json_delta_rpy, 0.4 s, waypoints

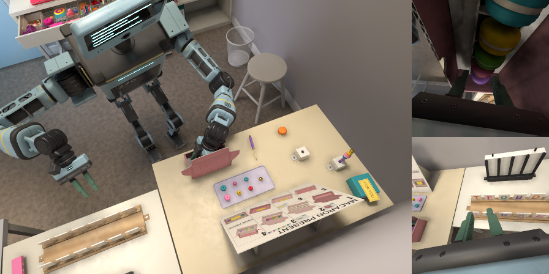R 531 -380 961, 73 1 -68, 0 -100 -2, 28. L 592 5 780, -5 -58 -81, 96 -25 12, 48. Base. Camera 983 -141 1752, -42 23 -87, 57 82 -6

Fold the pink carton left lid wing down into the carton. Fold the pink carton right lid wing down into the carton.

{"right": {"position": {"x": 8.0, "y": 24.7, "z": -2.2}, "rotation": {"roll": -2.2, "pitch": 2.9, "yaw": 5.0}}, "left": {"position": {"x": -3.9, "y": 1.8, "z": 27.2}}, "base": {"forward": 0.3, "left": 0.2, "turn_left": 0.0}}
